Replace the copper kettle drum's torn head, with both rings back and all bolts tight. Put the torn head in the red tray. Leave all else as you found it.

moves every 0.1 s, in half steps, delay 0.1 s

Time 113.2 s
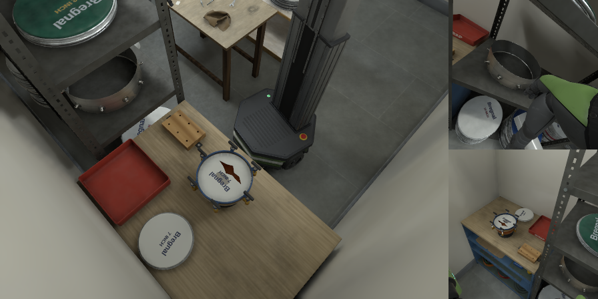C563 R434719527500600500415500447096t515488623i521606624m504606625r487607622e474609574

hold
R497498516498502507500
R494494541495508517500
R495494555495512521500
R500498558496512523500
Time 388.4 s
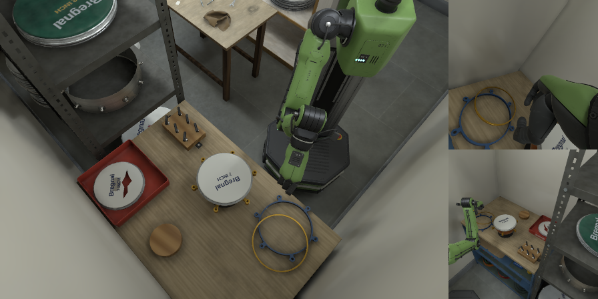C563 R554724334496599490462490408015t517526607i517568608m507544574r490540566e564739401

R498500501
hold
hold
R505534479506496498500
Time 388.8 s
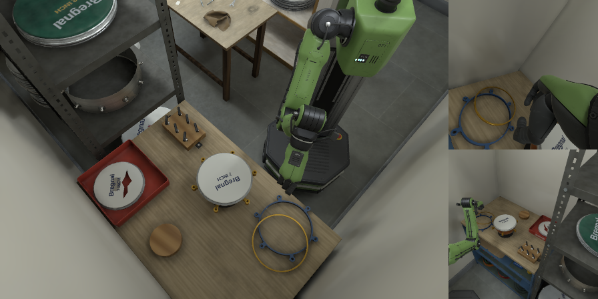C563 R553724334496599490462489408015t517526607i517568608m507544574r490540566e564739401

R510570458511494496500
R516590451513492495500
R519584459511492496500
R513552476508494497500
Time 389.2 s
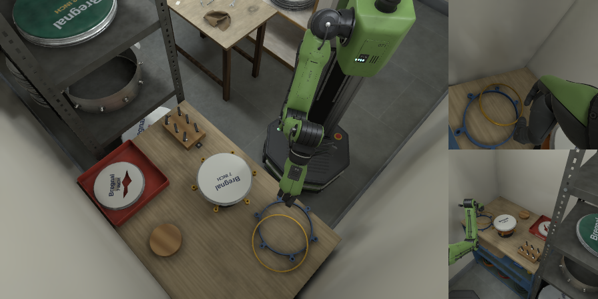C563 R555736328499600497465497406015t517526607i517568608m507544574r490540566e567741402

R505518492
hold
R501500502
R500506500t500503500i500497500
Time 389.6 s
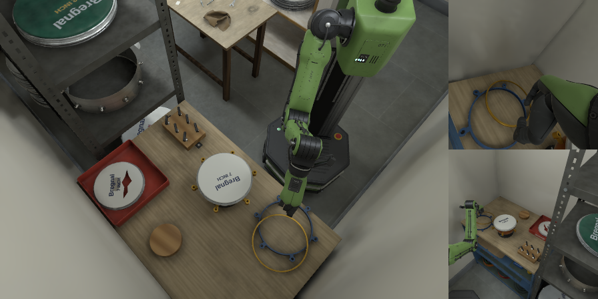C563 R557742325500600500468500405015t517526607i517568608m507544574r490540566e569742402

R499538492t500503499i500498499m500500499r500500499
R501570485500498500500i500498500m499500500r500499500
R501588485r500500499
R502590487498498501500m500500501r500500501
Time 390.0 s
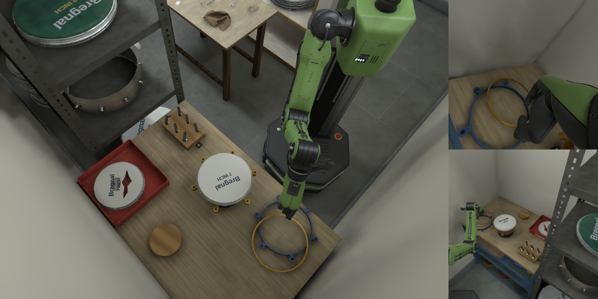C563 R557750323500600501468501405011t517529606i517566607m506544574r490540566e570744405

R502586493498498501500i500498499m501500500r500501500
R503576497t501499501i500499500
R502558499500498500500t501502500i501498499m500500499r500500499
R502542499t500500501i500500501m499500500r500499500
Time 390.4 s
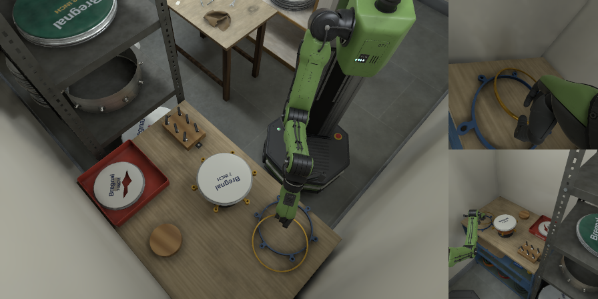C563 R557768321500600500470500405010t517529606i518564607m507544574r490541566e571750411

R500530500
R500528500m500500501
R500516500
R500506500
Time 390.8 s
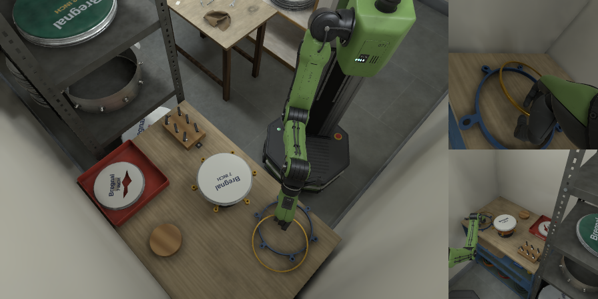C563 R557776321500600500470500405010t517529607i518564608m506543574r490540566e572751413

hold
hold
Rt500505500i500495500
hold
Ri501494500
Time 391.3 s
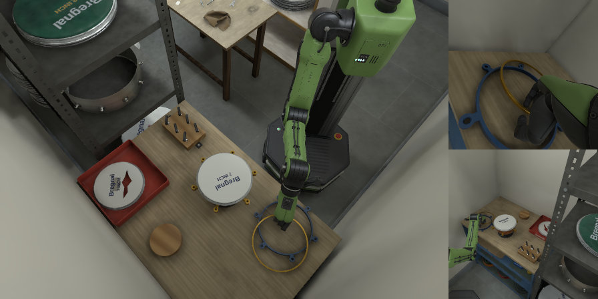C563 R557777321500600500470500405010t517529607i518564608m506543574r490540566e572752413

Rt500502500i501494500
Ri501494500
Rt500502499i500494499
Rt500503499i500495499
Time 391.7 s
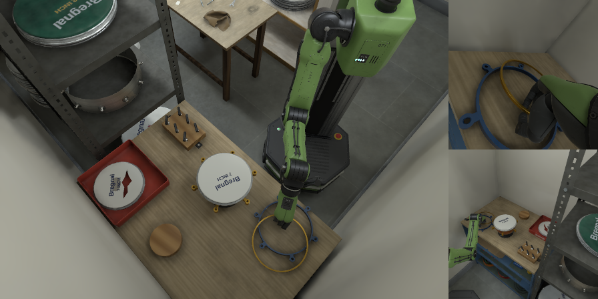C563 R557777321500600500470500405000t517535607i519556609m506543574r490540566e572752413

Rt500503500
Rt500500499i500499499
Rt501502498i501498498m500500497r500501498
Rt501503497i501497498r500500497
Rt501505498i501496498m500500497r500500497
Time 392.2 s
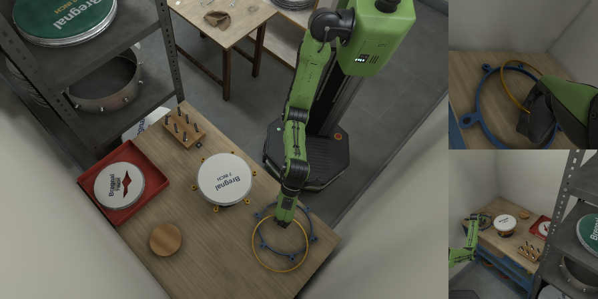C563 R557777321500600500470500405000t517536606i519551607m506544574r490540565e572752413

Rm500500497r500500497
Ri500497499m500500497r500500497
Rt500504499i500497499m500500497r500500497
R500498500m500500497r500501497
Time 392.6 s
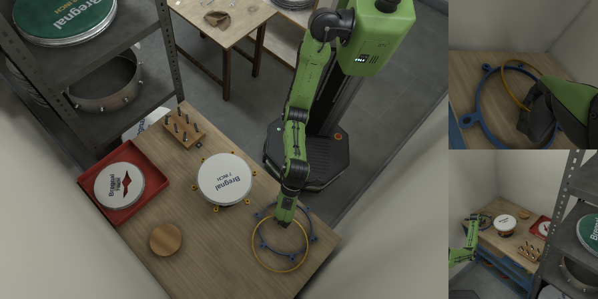C563 R557777321500600500470500405000t518538605i520549606m506544569r490540561e572752413

Ri501496498m500500497r500501497
Rt500504498m500500497
Rm500500497r500501498
Rt501505498m500501498
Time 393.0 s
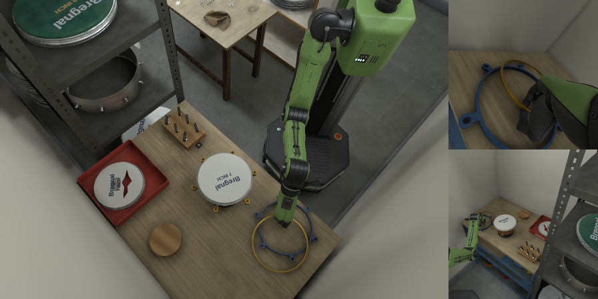C563 R557777321500600500470500405000t517539606i520549607m506544565r490541558e572752413

Rr500501499
R499494498m500501499r500501499
R499486496
R497470492496500501500
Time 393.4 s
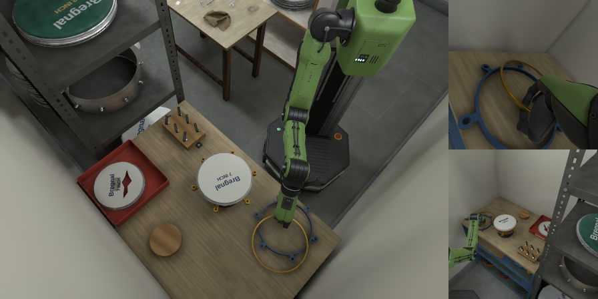C563 R557776321500600500470500405000t517539606i521549607m506545563r490543556e572751413

R496454489491500503500
R495440485486500503500
R494430477482498504500
R490424467479498508500i500497498
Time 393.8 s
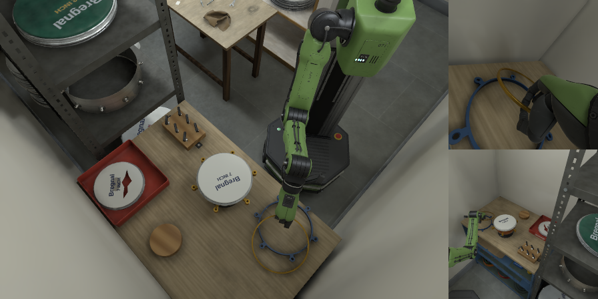C563 R556765318498600493470492405000t517539606i521549607m506545563r490543556e571750411

R487424458477498506500
R483426449477498506500
R483432442481498505500
R482438439481498505500i500495497
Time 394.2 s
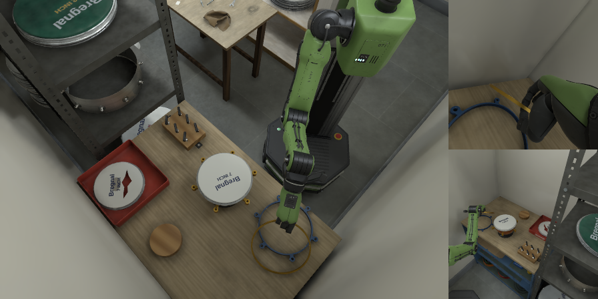C563 R552749307493597477473476407000t518540606i521549607m506545563r490543556e570745406

R482444432481498505500
R480452427481498505500
R477458421481498505500i500498498
R478468423482498504500
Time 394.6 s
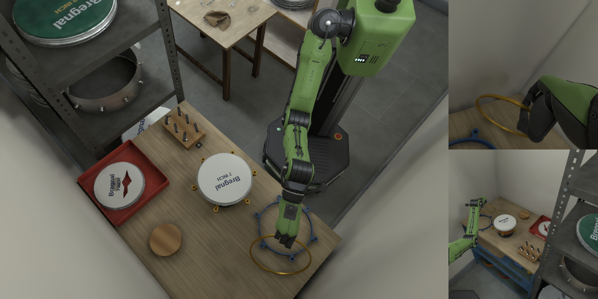C563 R548738292490593464475462411000t517539606i520549607m506545563r490543556e568736397

R480478428486498503500
R485486442491498503500
R489490457492500503500
R494488472
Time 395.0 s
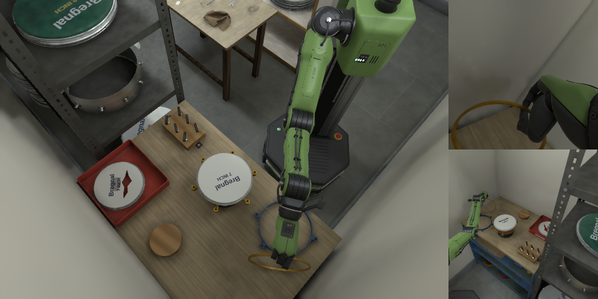C563 R544734277488589456477455414000t517539606i520550607m506545563r490543556e567725389

R497482486i501494497
R499472496498500501500
R501466502
R502456506i499498498
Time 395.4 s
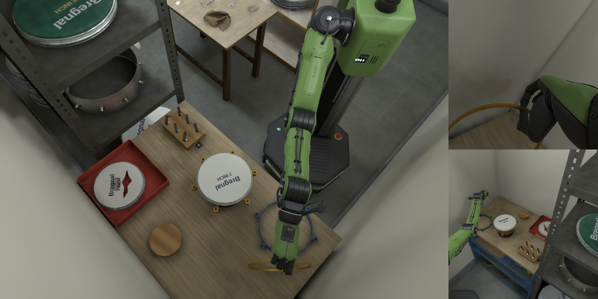C563 R543730275488588455477453415000t517539606i522549607m506545563r490543556e567720386

R503454508i498498498
R502446512
R504430518
R506418523i501494497
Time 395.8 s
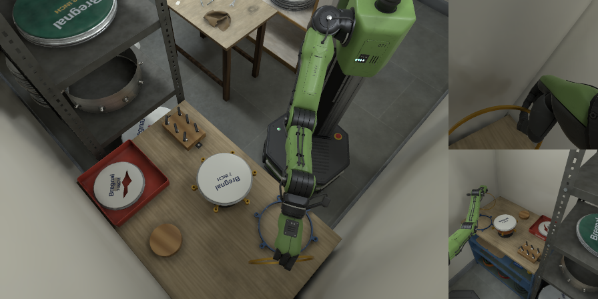C563 R544719276487588455477453415000t517539606i519550607m507545563r490543556e567717386

R508414527
R505426532504502499500
R504442539509502497500i501495497
R501458544513504495500i501497498
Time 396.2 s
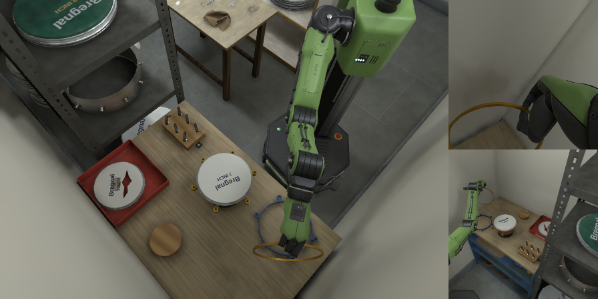C563 R545702283488589456476454414000t517539606i520549607m507545563r490543556e566714384

R501462549516504496500
R500468547516502496500
R499484539516502496500
R499496532517504494500
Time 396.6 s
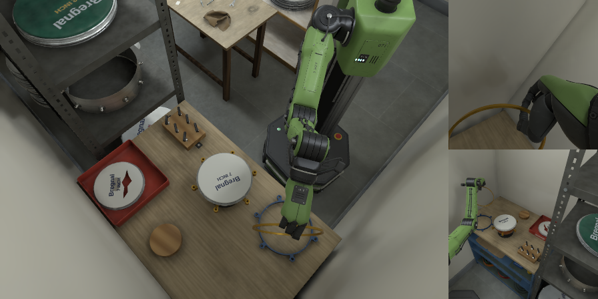C563 R545696293489593466473464411000t517539606i520549608m507545563r490543556e565710383

R499498532517504494500
R499498526511502496500
hold
R499500503502500499500
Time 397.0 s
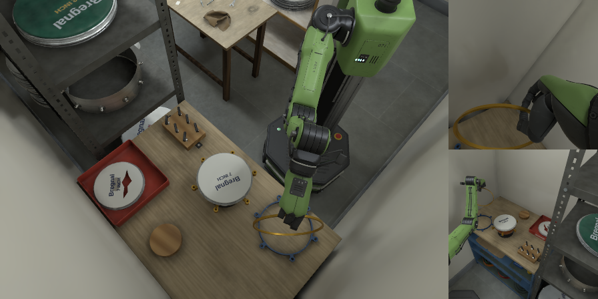C563 R545696299492596475469474409000t517539606i520549607m507545563r490543556e564709383

hold
hold
R501498502 B500500496
B500500484
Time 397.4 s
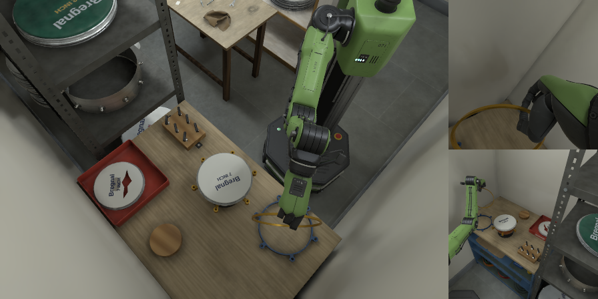C563 R545696299492597475469474408000t517539606i520549607m507545563r490543556e564708383

B500500466
R496500501500500500500 B500500450
R495500504 B500500439
B500500434
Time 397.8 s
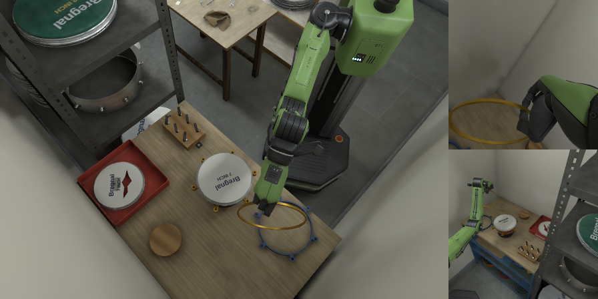C563 R526696310489597477459474412000t517539606i520549607m507545563r490543556e556708389

R501498502 B500500434
R502498499500500500500i500498498 B500500441
Rm500500501r500500501 B500500452
Rt501504498 B500500468
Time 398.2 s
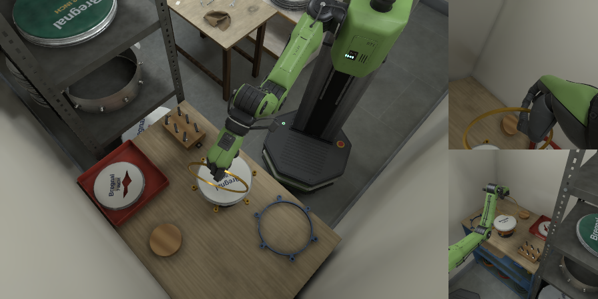C563 R498696332485597479444474421000t517539606i520549607m507545563r490543556e542709405

R504498499t501502499i500499499m500499503r500499502 B500500485
R505498496m500499503r500499503
Rm500499503
Rt500503499i500498499
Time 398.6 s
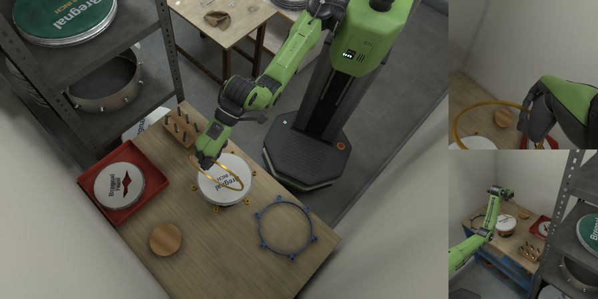C563 R493696337484597479441474424000t517539606i520550607m507544566r490542559e538708410

Rt500504498
R499498503500500500500i500497498m500501499
Rt501504498r500500499
Rt501505498i501496498m500501498r500501498
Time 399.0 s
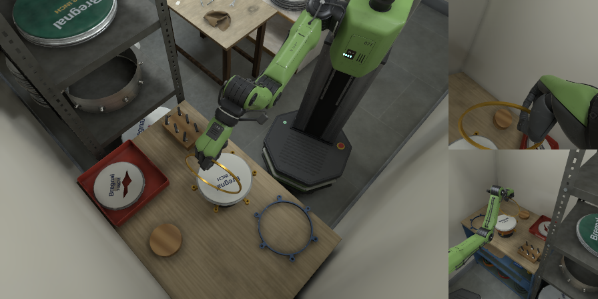C563 R493696337484597479441474424000t517539606i519550607m507544566r490542559e538708410

Rt501502499i500498499
Rt501503498m500499500r500499500
R500500500t501502499m500499501r500499501
R494500489m500499502r500499502
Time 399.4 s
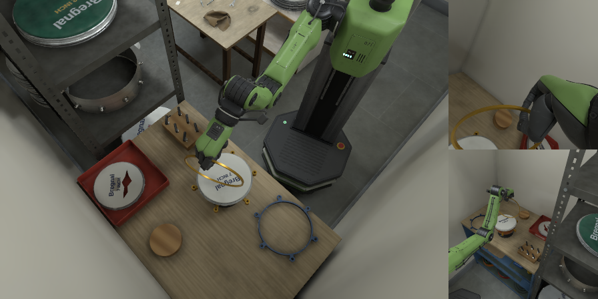C563 R493696337484597479441474424000t517539606i519550607m507544565r490542558e538708410

R485500478498500501500m500500502
R481500473
R479500472497498503500r500500501
R475504467
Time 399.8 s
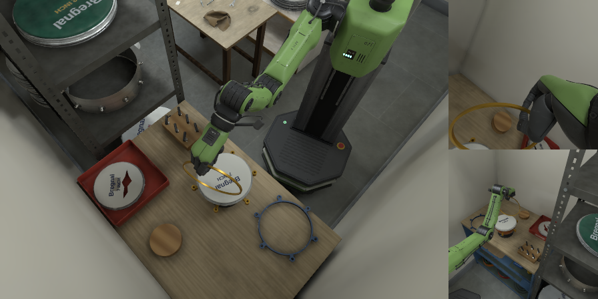C563 R490696333484596479441473424000t517539607i519550607m507544567r490541560e538706409

R473510461497498503500m500500501
R476514464
R481516471496500501500t501503498
R485514478496500501500t501504498m500500499r500500499
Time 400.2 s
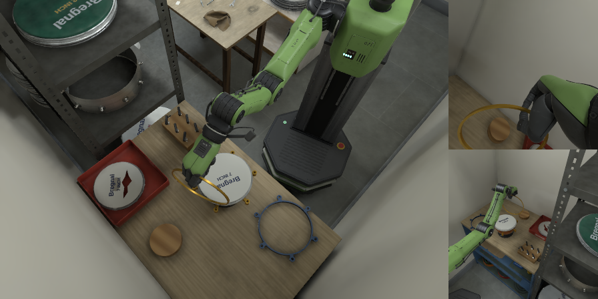C563 R484699325483596477443471423000t517539607i519550607m507544568r490542560e537700408

R487512483497500503500i501497498
R492510490m500501498r500500498
R499512498t500502499i500498499r500500499
R509508512m499500500
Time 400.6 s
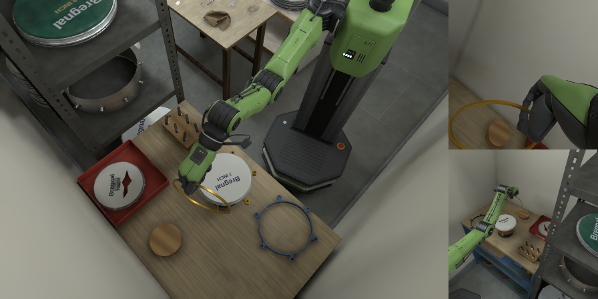C563 R482702322482595475443469424000t517539607i520550607m507544566r490542559e537698408

R520502525m500499501r500500501
R524498532m500499502
R528500535500502500500r500500501
R529502538t501503498
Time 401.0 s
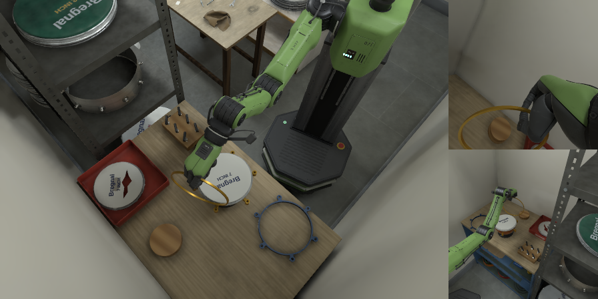C563 R486702327481595475443469424000t517539607i519550608m507543567r490542559e538705409

R532504540t501504498i501497498m500501500
R536508546m500501499r500500499
R540512551t501505498m500501498r500501498
R541518555501502497500t501505497i500496497m500500497r500501498
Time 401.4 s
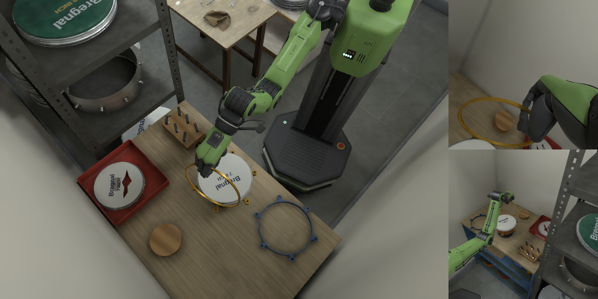C563 R493704336481595475443468425000t517539607i520550607m507544567r490542559e539716413

R544526556m500500497r500501498
R545534558i501496498
R545542558m500501498r500501499
R543550554t500502499i500499499m500501500r500500499
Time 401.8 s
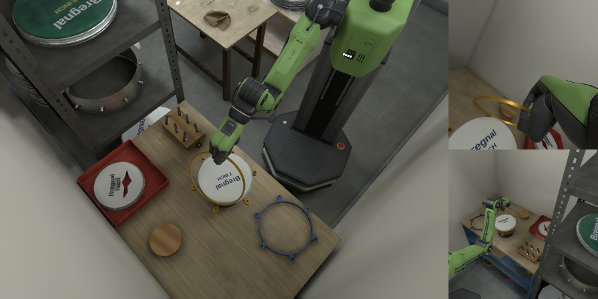C563 R502710348481595475442469425000t517540606i520550607m507544564r490543557e542728419

R539558549t501502499i500496498m500500502r500499501
R535564545t501501499i501497498m500499503r500499503
R532566541m500499503r500499503
R528568535502498499500m500499502r500499502
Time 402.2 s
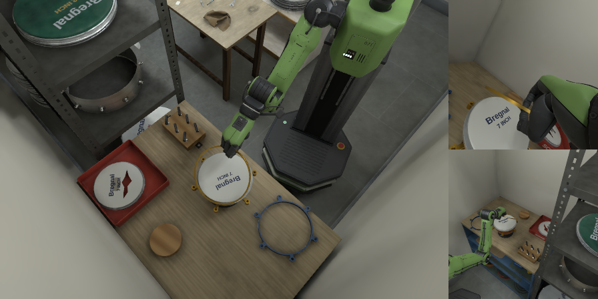C563 R510723359481595475442469425000t517538606i520550607m507544566r490542558e547742429

R524570530504498499500i500498499m500500502
R518564521505500496500r500500501
R514554514505500496500
R510544509503500497500t500503498i500497498
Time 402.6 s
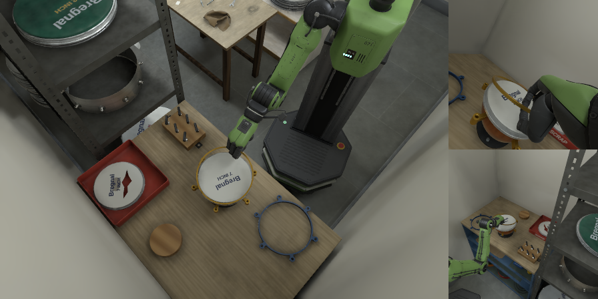C563 R514737365483596477442472424000t518539606i520549607m507544568r490541560e552752439

R507536508503500497500t500504498i500496498m500500498r500501498
R504522505i500498498m500500497
R503508501502500499500t501505498i501495497r500501497
Rm500500497
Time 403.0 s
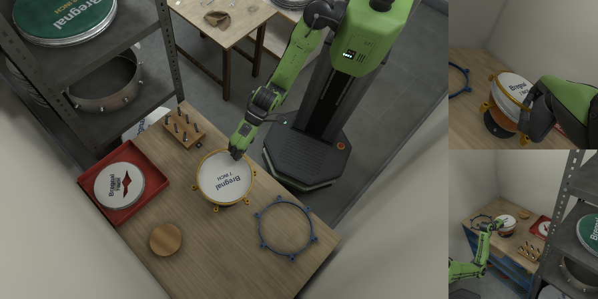C563 R516743366484596479441474423000t517539606i520550607m507544566r490542558e555755444

Rm500501498r500500498
R500498500i497499499m500501498r500500499
R498498501
R495498504500502500500
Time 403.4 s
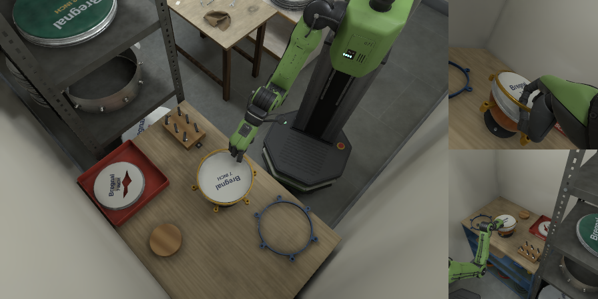C563 R516743366484597479441474423000t517540606i522549607m507545563r490543556e555755443

R493500505i500494497
R493500505500502500500
R497500503500502500500
hold
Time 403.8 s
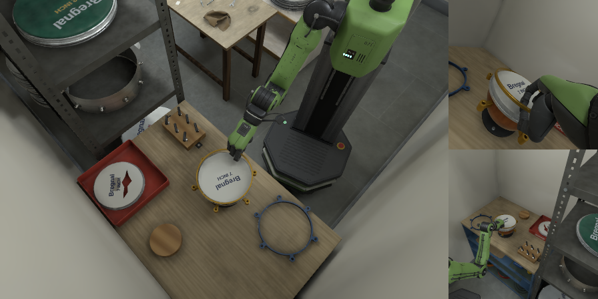C563 R514743367484597480440474424000t517539606i522549607m507545563r490543556e554755444

hold
R501504502502500499500
R501508504t501502498i498498498m500499502r500500501
R501508504502500499500t501497500i498505500m500499506r500499505
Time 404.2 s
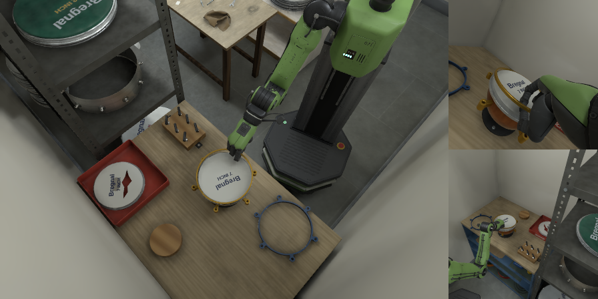C563 R514744367484597480440475424000t517539606i522549607m507545563r490543556e554755444

R503506501t501493501i498511500m500499510r500499505
R503504501t501493502i499512501m499499509r500497507
Rt500495500i498509500r500499505
R501500502i498504500m500500502r500499504
